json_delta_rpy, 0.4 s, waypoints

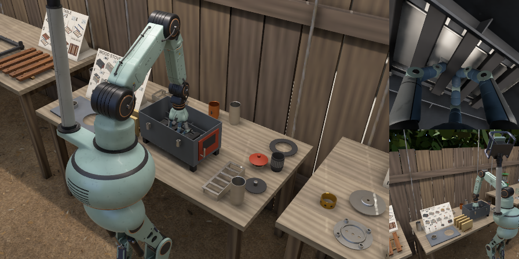R 413 61 746, -3 0 -100, 7 100 0, 15, tips 0 -25 146, 6 9 142, -7 9 141. Base. Camera -800 -964 1902, 65 49 -58, 61 -79 0

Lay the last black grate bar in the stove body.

{"arm": {"position": {"x": 0.0, "y": 0.0, "z": -3.2}, "grip": 0.00, "thumb": {"thumb_x": 0.0, "thumb_y": 24.0, "thumb_z": -11.4}, "index": {"index_x": -10.4, "index_y": -16.0, "index_z": -11.4}, "middle": {"middle_x": 10.0, "middle_y": -14.5, "middle_z": -10.0}}, "base": {"forward": 0.1, "left": -0.1, "turn_left": 0.0}}
